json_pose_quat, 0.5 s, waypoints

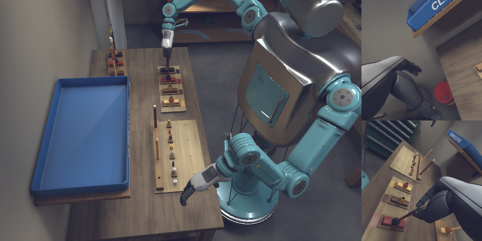R 308 -519 187, 0 5 -100, 63 78 4, 1, tips 15 34 124, 16 55 126, 7 44 66. L 537 247 293, 0 0 -100, -100 0 0, 96, tips 15 12 123, 21 -106 124, 4 -106 125. Base. Camera 782 552 1104, -30 -56 -77, -90 43 4
{"right": {"position": [0.308, -0.519, 0.187], "rotation": [0.011, -0.332, -0.943, -0.024], "gripper": 0.001, "thumb": [0.015, 0.034, 0.124], "index": [0.016, 0.055, 0.126], "middle": [0.007, 0.044, 0.066]}, "left": {"position": [0.537, 0.247, 0.293], "rotation": [0.000, 0.707, -0.707, -0.002], "gripper": 0.096, "thumb": [0.015, 0.012, 0.123], "index": [0.021, -0.106, 0.124], "middle": [0.004, -0.106, 0.125]}, "base": [0.000, 0.000, 0.000]}

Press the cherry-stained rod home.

{"right": {"position": [0.308, -0.519, 0.186], "gripper": 0.022, "thumb": [0.015, 0.022, 0.124], "index": [0.015, 0.072, 0.126], "middle": [0.007, 0.045, 0.071]}}
